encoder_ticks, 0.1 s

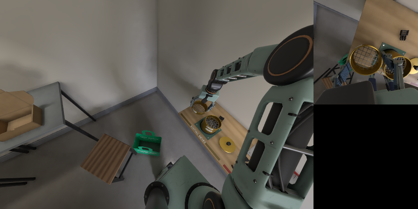R joints -31 42 5 99 -5 39 10, 453 297 932, 1 1 -100, 48 -88 0, 103. Torso joints 440. Base. Camera -35 189 1563, 35 42 -84, 77 -64 0
1693,2525,2105,3170,1991,2493,2162,103,440,0,0,2048

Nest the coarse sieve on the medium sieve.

1715,2462,2099,3204,2003,2528,2168,93,440,0,0,2048
